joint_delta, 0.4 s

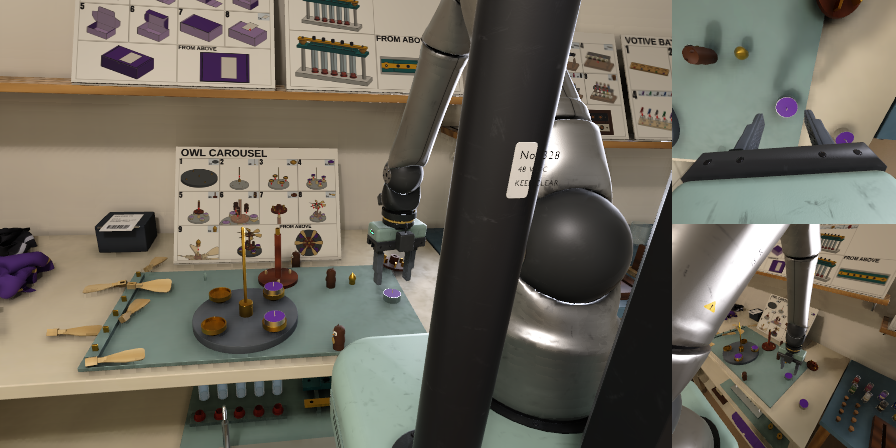R joints 2 37 6 122 -10 21 2, 462 27 868, 0 0 -100, 18 -98 0, 58. Torso joints 579. Camera -304 291 1295, 92 -17 -36, -16 -99 4

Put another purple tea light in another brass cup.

R507510500494500497495500
